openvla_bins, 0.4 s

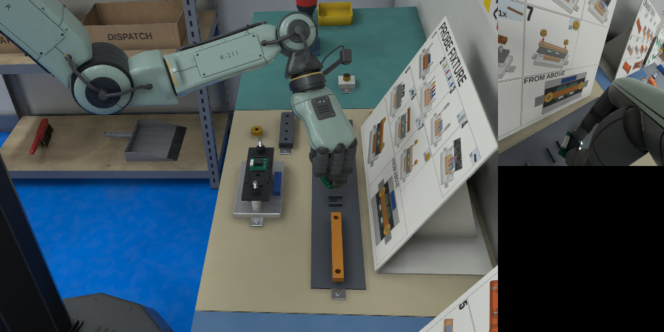R 154 16 1086, 4 79 61, 36 56 -75, 6, tips 20 37 149, 21 72 150, 8 53 82, -13 49 73. Camera 771, -8 -78 -62

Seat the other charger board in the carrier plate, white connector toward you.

108 114 122 117 49 74 0 128 128 128 128 128 128 128 128 128 128 128 127
